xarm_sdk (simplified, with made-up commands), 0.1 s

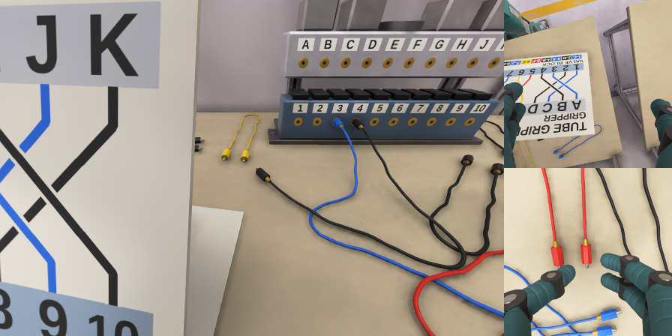R 342 -394 60, -1 0 -100, 95 30 -1, 25, tips 0 -22 145, 12 21 147, -12 21 147. L 266 449 370, -1 1 -100, 30 95 1, 126, tips 0 75 145, 12 -74 147, -12 -74 147. Base. Head 0 36. Camera 196 0 203, 81 0 -58, 0 -100 0
right.set_servo_cartesian([342.4, -393.6, 59.9, -179.6, 0.0, 107.8])
right.set_gripper_position(170)
right.move_thumb(0.0, -21.7, 145.4)
right.move_index(11.5, 20.8, 146.6)
right.move_middle(-11.5, 20.6, 146.5)
left.set_servo_cartesian([266.1, 449.2, 369.8, 179.5, -0.7, 162.5])
left.set_gripper_position(850)
left.move_thumb(0.0, 75.1, 145.5)
left.move_index(11.5, -74.0, 146.6)
left.move_middle(-11.5, -74.0, 146.6)
base.move(0.0, 0.0, 0.0)
head.move(0.0, 35.5)

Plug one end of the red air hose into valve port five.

right.set_servo_cartesian([338.8, -388.0, 25.5, -179.6, 0.1, 108.1])
right.set_gripper_position(129)
right.move_thumb(0.0, -17.7, 144.9)
right.move_index(11.5, 17.3, 146.1)
right.move_middle(-11.5, 17.1, 146.0)
